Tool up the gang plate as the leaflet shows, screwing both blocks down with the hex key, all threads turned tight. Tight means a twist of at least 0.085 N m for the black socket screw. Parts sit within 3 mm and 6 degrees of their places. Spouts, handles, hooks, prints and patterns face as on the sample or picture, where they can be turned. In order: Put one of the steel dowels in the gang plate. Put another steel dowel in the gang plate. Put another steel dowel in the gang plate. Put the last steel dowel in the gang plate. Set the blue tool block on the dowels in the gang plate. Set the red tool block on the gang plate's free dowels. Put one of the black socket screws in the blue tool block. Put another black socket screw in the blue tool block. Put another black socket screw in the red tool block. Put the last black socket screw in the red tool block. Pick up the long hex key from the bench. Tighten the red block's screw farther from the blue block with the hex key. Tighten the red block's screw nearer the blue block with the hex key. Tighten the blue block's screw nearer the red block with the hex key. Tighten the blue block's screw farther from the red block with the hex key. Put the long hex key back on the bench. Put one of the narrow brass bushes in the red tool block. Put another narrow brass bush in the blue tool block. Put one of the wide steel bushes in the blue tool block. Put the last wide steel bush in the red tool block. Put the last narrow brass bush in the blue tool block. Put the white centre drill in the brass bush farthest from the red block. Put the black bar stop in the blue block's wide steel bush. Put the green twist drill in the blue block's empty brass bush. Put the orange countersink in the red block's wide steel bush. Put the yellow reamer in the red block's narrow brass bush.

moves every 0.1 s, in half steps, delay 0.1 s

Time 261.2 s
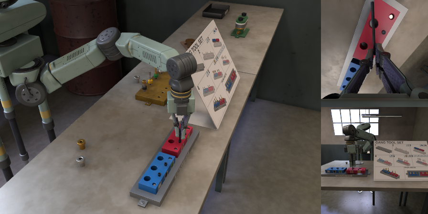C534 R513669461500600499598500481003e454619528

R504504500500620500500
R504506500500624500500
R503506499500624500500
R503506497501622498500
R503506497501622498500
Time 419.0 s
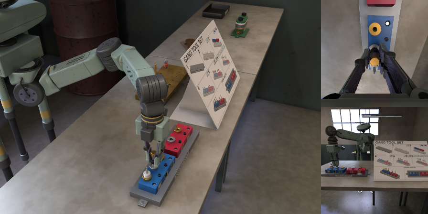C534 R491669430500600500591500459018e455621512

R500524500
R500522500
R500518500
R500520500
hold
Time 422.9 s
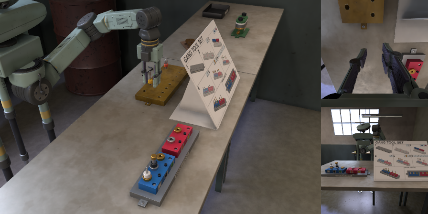C534 R488653529500600499591499459035e420621585

R506498611e463514531
R506498615
R507498614
R508500612e464486512
R507506614e464484510
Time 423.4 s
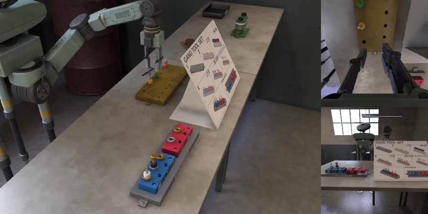C534 R490652556500600499591499459035e413624591

R506508609e477500511
R505520589
R504528563
R503522533
hold
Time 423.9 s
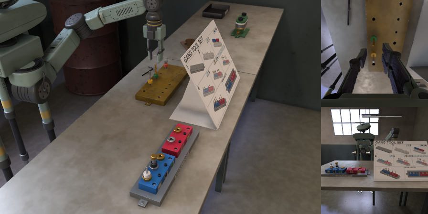C534 R491657582500600499591500459035e407626594

hold
hold
R501524498
R501552498
R501576498
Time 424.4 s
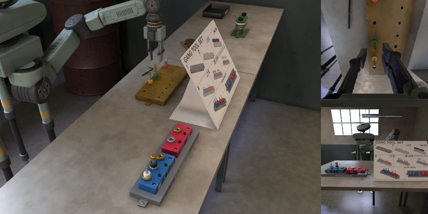C534 R492659583500600500591500459035e407626594

R500582500
R500566500
R500546500
R500522500
hold
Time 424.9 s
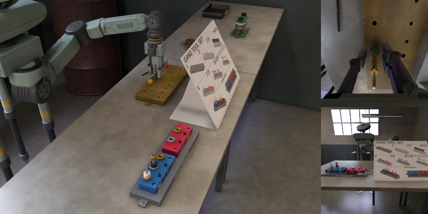C534 R492677582500600500591500459035e405635598

hold
R500500500500500500465
hold
hold
hold
hold
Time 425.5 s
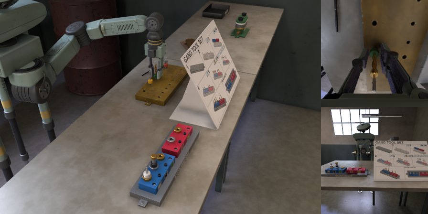C534 R492678582500600500591500459023e405635598

hold
hold
hold
hold
hold
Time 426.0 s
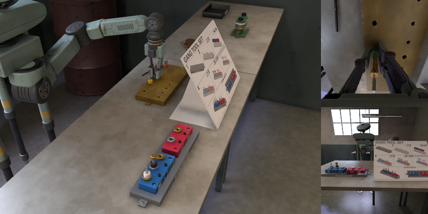C534 R492678582500600500591500459018e405635598

R500484500
R500466500
R499452497
R500446496
R499428485
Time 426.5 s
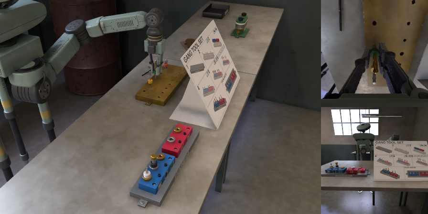C534 R492672582500600500591500459018e405632597

R499414468
R497416444
R496434424
R496458407e525478479
R495478398e530496483
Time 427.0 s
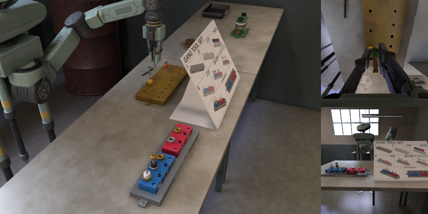C534 R491651569500600500591500459018e410621591

R497494394e532500482
R495502392
R495506392
R496506390e543504476
R495506392
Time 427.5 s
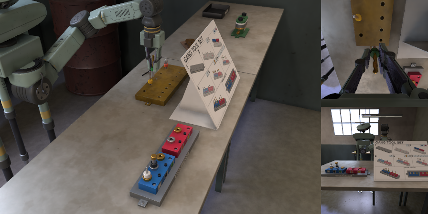C534 R490650543500600500591500459018e416619586

R495508392
R495508394
R495506392
R495506392
R495506392
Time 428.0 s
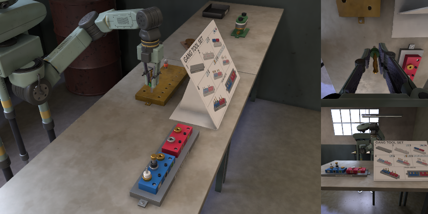C534 R488651514500600500591500459018e428617576

R497506394
R500506391e548494435
R504506393e547496430
R506508391e546496423
R511508395e541496419
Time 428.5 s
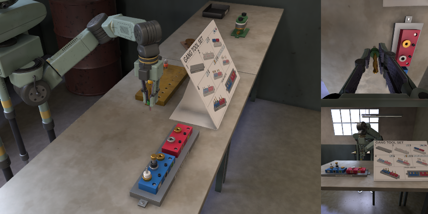C534 R488653485500600500591500459018e440614559

R516508393e539500412
R521508392e537502407
R524508394e534506404
R527514399e529512404
R527524405
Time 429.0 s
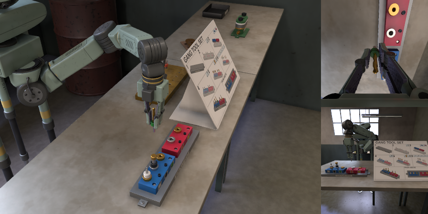C534 R493656454499600500591501459018e452615529

R520534429
R514540456
R508526484
hold
hold
